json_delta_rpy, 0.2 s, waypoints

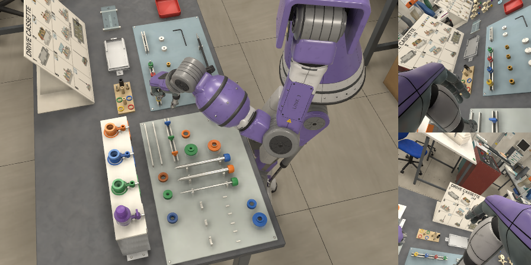R 355 3 480, 0 0 -100, 100 0 0, 96, tips 15 -12 123, 21 106 124, 4 106 125, -13 107 122. L 375 150 152, 4 4 -100, -77 64 -1, 39, tips 15 -19 125, 24 -73 125, 6 -74 126, -10 -40 66. Base. Camera 191 944 1141, 6 -57 -82, -99 -11 0

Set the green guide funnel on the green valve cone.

{"right": {"position": {"x": -0.1, "y": -0.2, "z": 0.0}}, "left": {"position": {"x": -57.4, "y": -20.7, "z": -24.0}, "rotation": {"roll": -0.7, "pitch": 1.4, "yaw": -7.0}, "thumb": {"thumb_x": -0.2, "thumb_y": 0.7, "thumb_z": 0.0}, "ring": {"ring_x": 0.0, "ring_y": 0.0, "ring_z": 0.1}}, "base": {"forward": -0.1, "left": -0.1, "turn_left": 0.0}}
